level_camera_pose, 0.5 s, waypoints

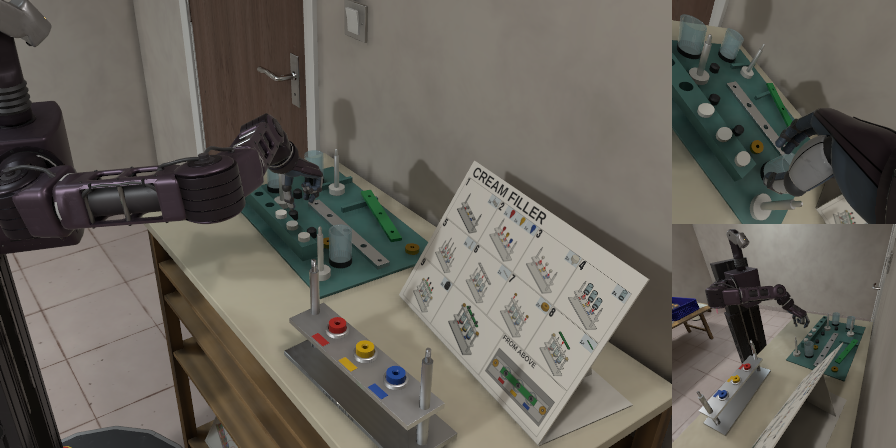R -77 708 1255, 0 100 0, 71 0 71, 32, tips 13 17 105, 20 61 105, 5 62 105, -8 34 55, -18 33 50. Base. Camera 862, 0 52 85, 100 1 0
R481677564500600500571500571032t500500500i500500500m500500500r500500500l500500500 B500500500

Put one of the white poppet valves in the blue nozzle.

R475694583500600500556500583032l501500499
